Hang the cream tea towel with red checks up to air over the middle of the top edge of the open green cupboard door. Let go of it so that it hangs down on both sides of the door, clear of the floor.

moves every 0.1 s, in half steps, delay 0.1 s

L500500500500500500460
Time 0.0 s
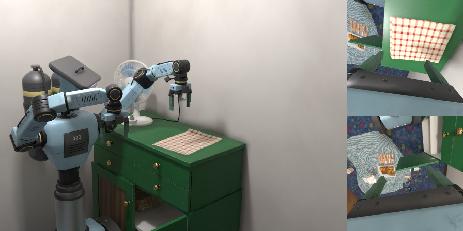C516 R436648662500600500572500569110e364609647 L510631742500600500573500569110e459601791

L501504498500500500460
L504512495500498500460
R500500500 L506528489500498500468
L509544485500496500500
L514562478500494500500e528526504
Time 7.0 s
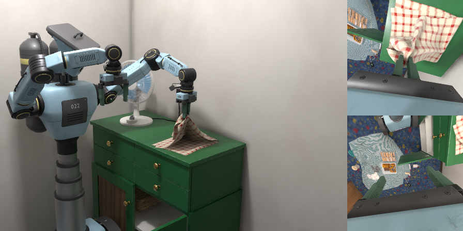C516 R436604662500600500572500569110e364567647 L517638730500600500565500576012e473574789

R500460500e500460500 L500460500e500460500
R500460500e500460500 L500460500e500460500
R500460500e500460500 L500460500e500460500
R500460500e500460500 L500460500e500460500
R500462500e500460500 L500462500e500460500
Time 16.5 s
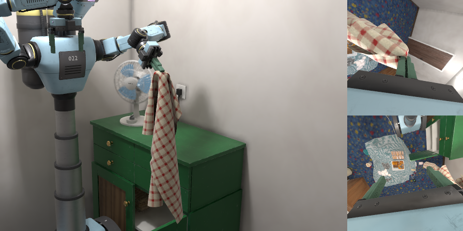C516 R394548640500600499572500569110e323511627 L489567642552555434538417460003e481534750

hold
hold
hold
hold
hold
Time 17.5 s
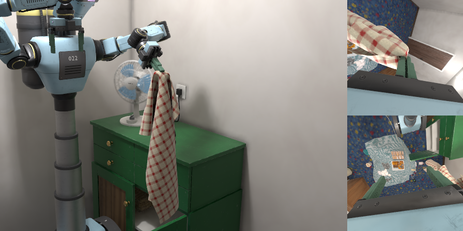C516 R394548640500600499572500569110e323511627 L489567642552555434538417460003e481534750

hold
hold
hold
hold
hold
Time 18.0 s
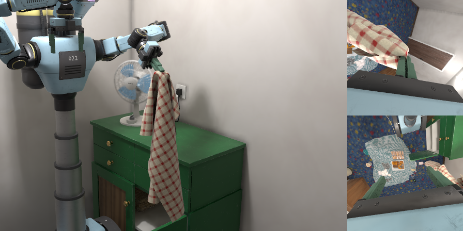C516 R394548640500600499572500569110e323511627 L489567642552555434538417460003e481534750

hold
hold
hold
hold
hold
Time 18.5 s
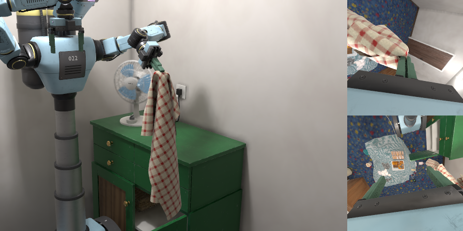C516 R394548640500600499572500569110e323511627 L489567642552555434538417460003e481534750

hold
hold
hold
hold
hold
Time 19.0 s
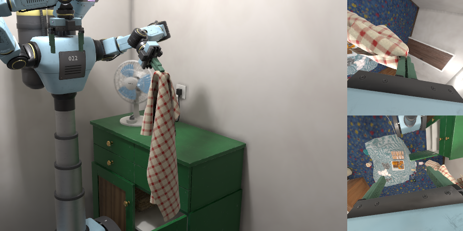C516 R394548640500600499572500569110e323511627 L489567642552555434538417460003e481534750

hold
hold
hold
hold
hold
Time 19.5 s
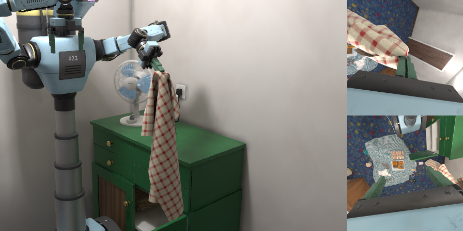C516 R394548640500600499572500569110e323511627 L489567642552555434538417460003e481534750

hold
hold
hold
hold
hold
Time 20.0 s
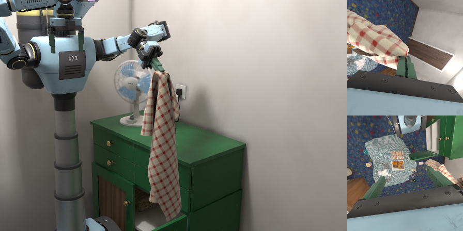C516 R394548640500600499572500569110e323511627 L489567642552555434538417460003e481534750

hold
hold
hold
hold
hold
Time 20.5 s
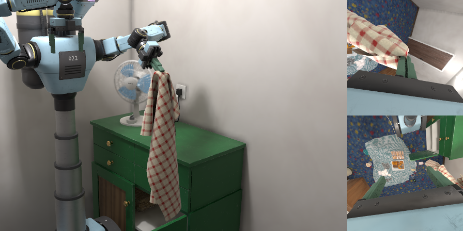C516 R394548640500600499572500569110e323511627 L489567642552555434538417460003e481534750

hold
hold
hold
hold
hold
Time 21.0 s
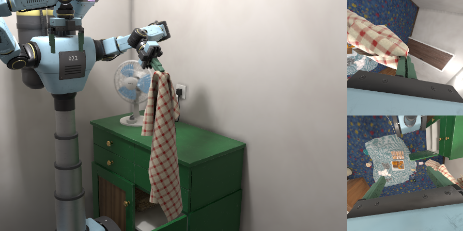C516 R394548640500600499572500569110e323511627 L489567642552555434538417460003e481534750

hold
hold
L501498496497504500500
L505496491493510502500
L509496485488516503500e507504521
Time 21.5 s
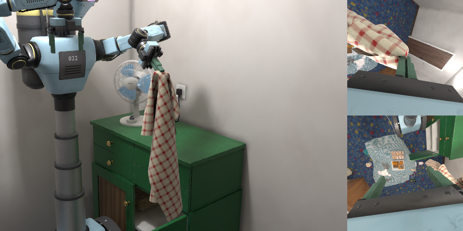C516 R394548640500600499572500569110e323511627 L489567642550554433537416460003e481534750

L513494480482520504500e507504523
L514492478479524504500e507506523
L513492477479524504500e507508521
L513492477479524504500e505506516
L513492480479522504500e504504511
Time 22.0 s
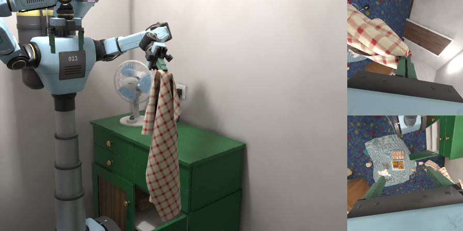C516 R394548640500600499572500569110e323511627 L492565636533543416533411468003e483536756

L509492485485518503500
L505494491489514501500
L502498494
hold
hold
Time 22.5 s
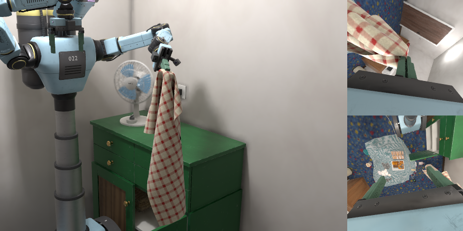C516 R394548640500600499572500569110e323511627 L494564633522534409531409473003e484537757

R500500500
hold
hold
hold
R500502500 L500502500
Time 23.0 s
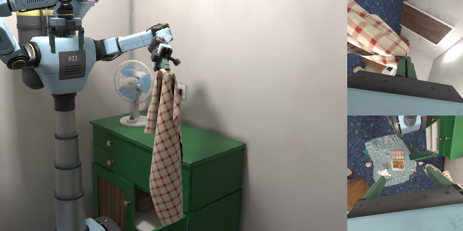C516 R394548640500600499572500569110e323511627 L494564633522534409531409473003e484537757

R500506500e500508500 L500506500e499502502
R500512500e500514500 L500512500e499508502
R500518500e500520500 L500518500e499518502
R500526500e500526500 L500524500e502526501
R500532500e500532500 L500532500e502534501
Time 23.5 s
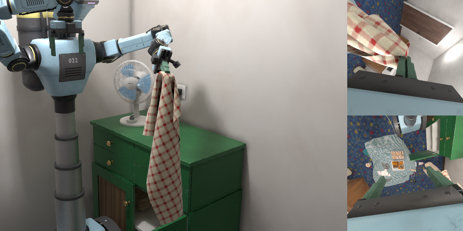C516 R394551640500600499572500569110e323514627 L494568633522534409531409473003e484539757

R500538500e500538500 L500538500e502538501
R500544500e498542499 L500544500e502542501
R500548500e500544497 L500548500e502546501
R500548500e500544497 L500548500e502546501
R500542500e500542500 L500542500e502542501
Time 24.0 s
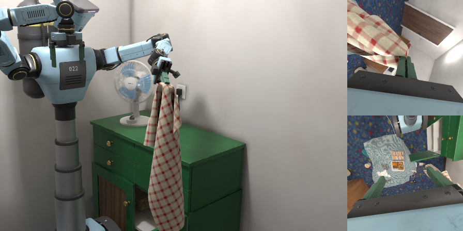C516 R394563640500600499572500569110e323524626 L494579633522534409531409473003e484550757

R500540500e500540500 L499540502e502542501
R500540500e500540500 L499540502e502542501
R500540500e500540500 L500540500e500542500
R500542500e500542500 L501542498e500542500
R500542500e500542500 L500542500e500542500
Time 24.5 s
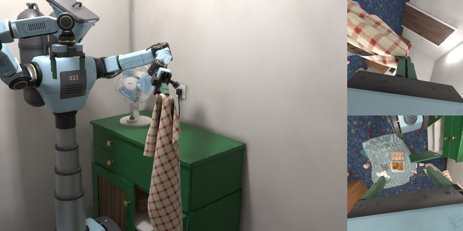C516 R394574640500600499572500569110e323535626 L494590633522534409531409473003e484561757

R500540500e500542500 L500540500e499540502
R500540500e500542500 L500540500e500542500
R500544500e500542500 L500542500e500544500
R500542500e500542500 L500542500e502542501
R500540500e500540500 L500540500e500540500
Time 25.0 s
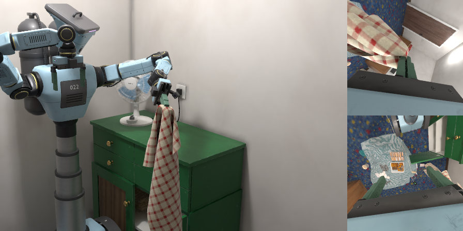C516 R394586640500600499572500569110e323547626 L494602633522534409531409473003e484573757

R500538500e500540500 L499538502e500540500
R500538500e499540502 L499538502e499540502
R500542500e500542500 L500542500e500542500
R500544500e500542500 L500542500e500542500
R500542500e500542500 L500540500e500542500
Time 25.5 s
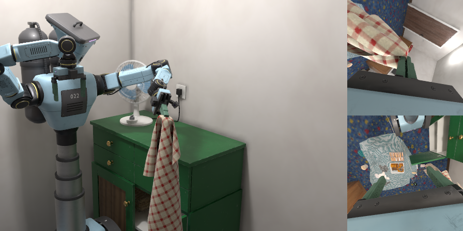C516 R394597640500600499572500569110e323558626 L494613633522534409531409473003e484584757

R500542500e500542500 L500542500e500544500
R499542502e500542500 L500542500e500544500
R500542500e500542500 L500542500e500542500
R500542500e500542500 L500542500e500542500
R500540500e500542500 L500540500e500542500
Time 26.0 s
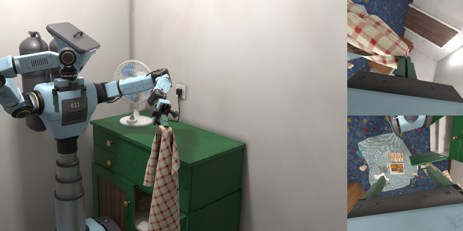C516 R394608640500600499572500569110e323569626 L494625633522534409531409473003e484595757

R500542500e500542500 L500542500e500544500
R500542500e500542500 L500540500e500542500
R500542500e500542500 L500542500e500542500
R500542500e500542500 L500542500e500542500
R500542500e500542500 L500542500e500542500
